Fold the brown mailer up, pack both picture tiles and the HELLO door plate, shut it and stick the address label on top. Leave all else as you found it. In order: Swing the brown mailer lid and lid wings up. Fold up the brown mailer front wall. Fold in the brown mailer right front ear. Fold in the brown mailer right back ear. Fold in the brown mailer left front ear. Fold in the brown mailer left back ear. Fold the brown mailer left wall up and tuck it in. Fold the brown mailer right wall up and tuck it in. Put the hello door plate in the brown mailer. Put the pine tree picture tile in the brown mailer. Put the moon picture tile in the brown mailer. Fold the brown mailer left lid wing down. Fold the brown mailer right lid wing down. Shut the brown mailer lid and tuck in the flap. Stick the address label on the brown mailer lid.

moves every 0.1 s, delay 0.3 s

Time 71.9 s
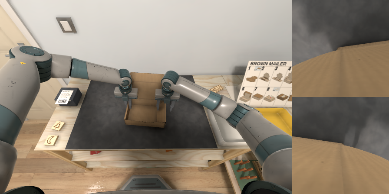C551 R529672362500600501600500491070e599613315 L472675367499600501600501491009e406564336 E499552

hold
R500500500500500500460
R500500500499500500460
R500500500499500499460
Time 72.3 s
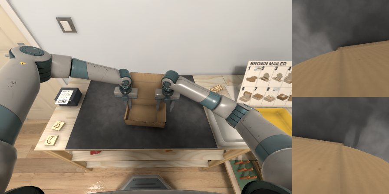C551 R529672362500600501600500491070e599613315 L472675368500600501600501491009e406564336 E499552

R501500501500500499470
hold
hold
hold
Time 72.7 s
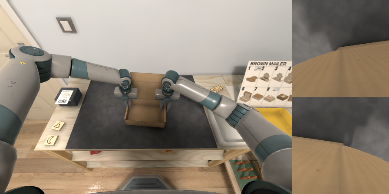C551 R528672361500600500600500491019e599614315 L472675367500600501600500491009e406564336 E499552

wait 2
R500503501500500500500
R501505502
R501508502
R501512502
R501515502
R501518502
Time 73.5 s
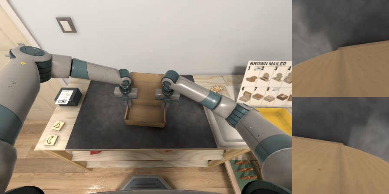C551 R529672362500600500600500491008e599613315 L472675368500600501600500491009e406564336 E499552

R501522502
R501524501
R501524501
hold
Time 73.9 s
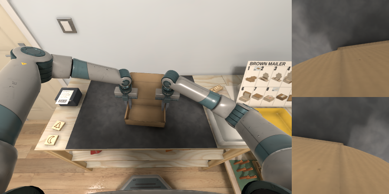C551 R529673363500600500600500491008e599614316 L472675369500600501600500491009e406565337 E499552

hold
R501519500
hold
R500501502500500500500 L500501502500500500500
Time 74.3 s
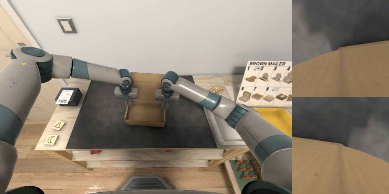C551 R529674363500600501600500491009e599614316 L472675369500600501600500491009e406565338 E499552

hold
hold
hold
hold
R500498498 L500498498
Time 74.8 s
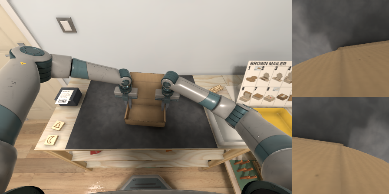C551 R529673363500600501600500492009e599614315 L472674368500600501600500492009e406564336 E499552

hold
hold
hold
hold
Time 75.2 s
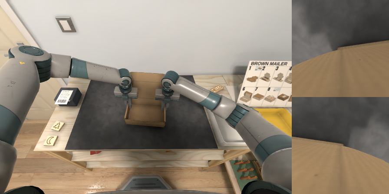C552 R529673362500600501600500491009e599614314 L472675367500600501600500492009e406564335 E499552

R500500499500500500514 L500500499501500500515
R500500499500500500513 L500500499500500500513
hold
L500500499500500500500
hold
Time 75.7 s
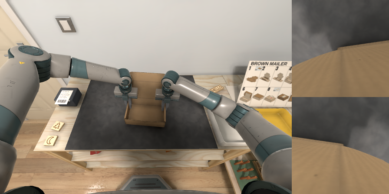C552 R529673362500600501600500491017e599614314 L472674367500600501600500491013e406564335 E499552

R500499498499500500500 L500497497499500500500
R501497496 L500493494
R501486496507500499500 L500483495506500499500
R501473497516500498500 L499472495515500499500
R500460490518500498500 L498460490518500498500
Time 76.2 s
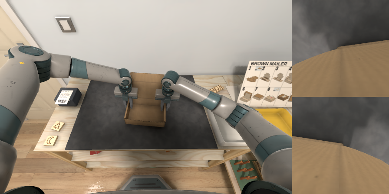C552 R529673361500600501600500491022e599614314 L472674367500600501600500491022e406564335 E499552

R502454482514502499500e515488502 L495454481515500498500e476470492
R519459479508509499500e527474505 L479462476508501499500
R541469482504518499500e542460503 L459476476503502500500
R561480487501526499500e551457494 L442490479501503500500
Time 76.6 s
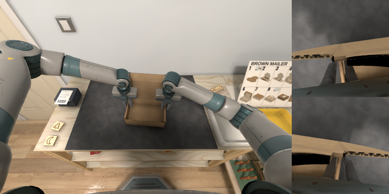C552 R529665360502599514600499491022e603613312 L472666365501599514600500491022e400557333 E499552

R570486492500530499500e551467483 L434497480501503500500
R572491501500529499500e545477477 L431500480501504500500
R571494510500526499500 L431501481
R568498522500521499500 L431501481500503500500e441506446
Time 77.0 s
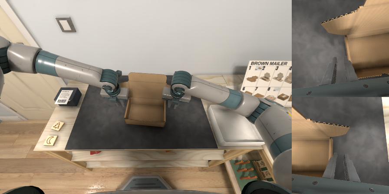C552 R541653354506597522597500474022e616601313 L460655358502598521599500489022e385549327 E499552

R564501532500517499500 L431501482500503500500e444508442
R560503540501514499500 L430501482501504500500e448507438
R558503543501512499500e508492496 L431501482501504500500e453510434
R557504544501511499500e506490499 L431501482501503500500
